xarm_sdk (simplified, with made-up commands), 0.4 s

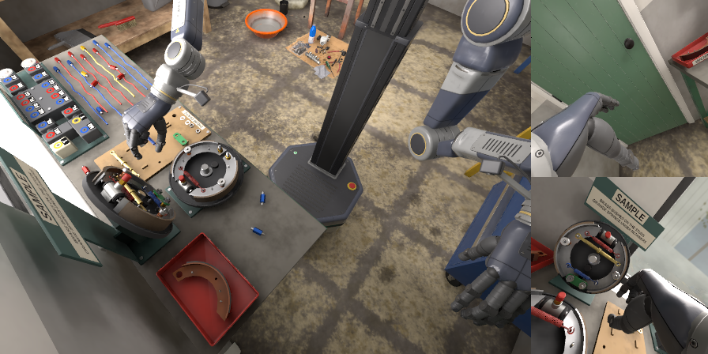R 581 -297 122, 38 0 -92, 92 -13 38, 22, tips 15 20 125, 15 70 126, 6 43 74, -10 40 66, -22 39 60. L 443 404 164, 29 0 -96, -96 0 -29, 96, tips 15 12 123, 21 -106 124, 4 -106 125, -13 -107 122, -28 -104 102. Base. Camera 700 138 640, -40 -27 -88, -59 81 2
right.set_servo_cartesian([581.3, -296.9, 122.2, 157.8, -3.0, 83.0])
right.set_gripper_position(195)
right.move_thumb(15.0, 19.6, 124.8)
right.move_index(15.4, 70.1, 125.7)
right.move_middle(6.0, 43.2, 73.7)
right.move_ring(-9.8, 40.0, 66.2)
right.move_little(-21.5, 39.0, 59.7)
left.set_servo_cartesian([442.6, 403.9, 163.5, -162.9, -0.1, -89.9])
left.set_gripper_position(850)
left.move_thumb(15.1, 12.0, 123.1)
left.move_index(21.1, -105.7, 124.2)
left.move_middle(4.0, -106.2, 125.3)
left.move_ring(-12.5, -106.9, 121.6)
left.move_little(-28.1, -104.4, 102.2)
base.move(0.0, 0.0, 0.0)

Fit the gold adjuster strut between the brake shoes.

right.set_servo_cartesian([594.4, -342.1, 122.6, 158.0, -1.8, 82.5])
right.set_gripper_position(54)
right.move_thumb(15.2, 30.3, 123.8)
right.move_index(15.4, 57.4, 124.8)
right.move_middle(5.8, 43.6, 73.7)
right.move_ring(-9.9, 40.7, 66.0)
right.move_little(-21.2, 39.0, 59.4)
left.set_servo_cartesian([442.7, 403.9, 163.6, -162.9, -0.1, -89.9])
